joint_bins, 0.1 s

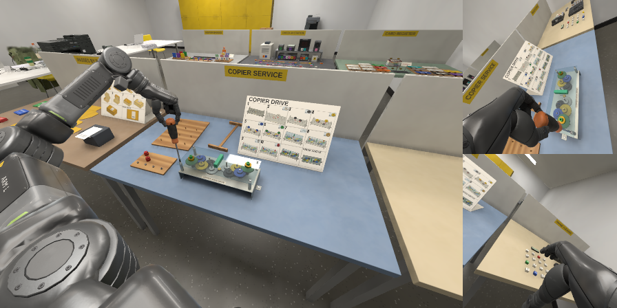R joints -30 63 45 131 58 -53 22, 405 -411 223, 42 2 -91, 91 5 42, 96, tips 15 -12 123, 21 106 124, 4 106 125, -13 107 122, -28 104 102. L joints 89 92 -64 81 112 -84 -42, 380 557 291, 0 0 -100, -83 56 0, 12, tips 15 -26 124, 15 -61 125, 7 -45 62, -11 -43 56, -22 -42 51. Torso joints 290. Base. Head 37 38. Camera 80 53 590, 60 47 -64, 60 -80 -2

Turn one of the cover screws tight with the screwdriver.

128 128 128 128 128 128 128 255 128 128 128 128 128 128 128 128 128 128 128 128 128 128 128 125 134 129 140 115 140 159 0 128 128 128 128 128 128 128 128 128 128 128 128 128 128 128 128 128 128 128 128 128
